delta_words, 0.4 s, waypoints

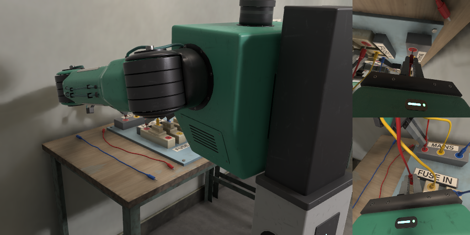R -104 481 1282, -75 63 23, 29 0 96, 11. L -220 481 1377, 53 72 43, -63 0 77, 11. Base. Camera 558, 1 34 94, 100 -2 0

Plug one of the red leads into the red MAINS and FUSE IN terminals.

R down 12 close 11 L down 12 tipaway 0 close 11 B500500500
